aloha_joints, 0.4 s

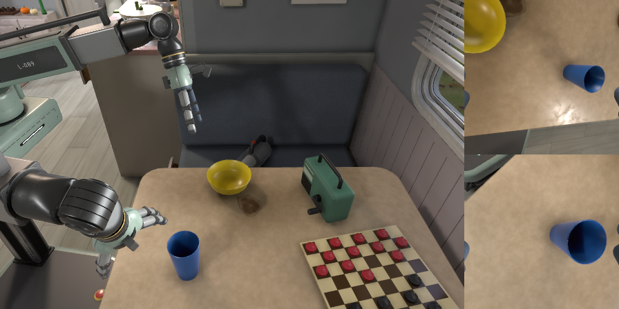R joints 7 93 138 22 -101 -64, 577 -143 212, -11 39 -92, 52 81 28, 126, tips 0 -75 146, 12 74 147, -12 74 147. L joints 10 102 102 22 -87 98, 626 180 301, 30 -32 -90, 22 -89 39, 126, tips 0 75 145, 12 -74 147, -12 -74 147. Torso joints 644. Camera 845 -494 760, -13 77 -63, 99 16 -1
[0.174, 1.787, 0.102, 0.377, -1.525, 1.719, 1.00, 0.000, 0.075, 0.145, 0.012, -0.074, 0.147, -0.012, -0.074, 0.147, 0.122, 1.619, 0.138, 0.389, -1.770, -1.117, 1.00, 0.000, -0.075, 0.146, 0.012, 0.074, 0.147, -0.012, 0.074, 0.147, 0.644]

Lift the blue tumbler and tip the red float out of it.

[0.210, 1.665, 0.099, 0.579, -1.258, 1.747, 1.00, 0.000, 0.075, 0.145, 0.012, -0.074, 0.147, -0.012, -0.074, 0.147, 0.195, 1.518, 0.134, 0.602, -1.705, -0.914, 1.00, 0.000, -0.075, 0.146, 0.012, 0.074, 0.147, -0.012, 0.074, 0.147, 0.644]
